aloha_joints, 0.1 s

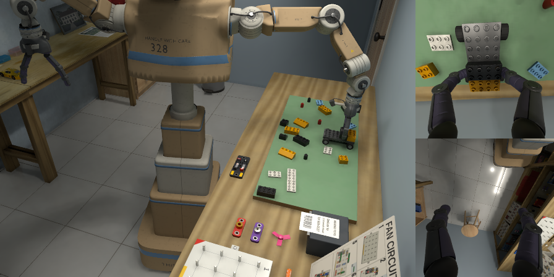R joints -38 147 45 85 -84 42 37, 404 -372 403, 0 0 -100, 0 100 0, 126, tips 0 -74 146, 0 74 147. L joints 48 101 -105 74 -36 20 58, 75 706 73, 0 0 -100, -97 25 0, 56, tips 0 36 145, 0 -37 146. Torso joints 587. Base. Camera 1374 272 892, -82 -10 -57, -12 99 0
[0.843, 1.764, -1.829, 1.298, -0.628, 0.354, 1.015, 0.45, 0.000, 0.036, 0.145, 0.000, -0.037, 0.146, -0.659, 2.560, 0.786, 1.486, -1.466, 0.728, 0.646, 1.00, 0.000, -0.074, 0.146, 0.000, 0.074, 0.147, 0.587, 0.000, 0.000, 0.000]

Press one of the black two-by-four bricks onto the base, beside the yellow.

[0.840, 1.731, -1.865, 1.277, -0.587, 0.360, 1.035, 0.33, 0.000, 0.003, 0.135, 0.000, 0.010, 0.128, -0.659, 2.564, 0.787, 1.483, -1.467, 0.731, 0.645, 1.00, 0.000, -0.074, 0.146, 0.000, 0.074, 0.147, 0.587, 0.000, 0.000, 0.000]
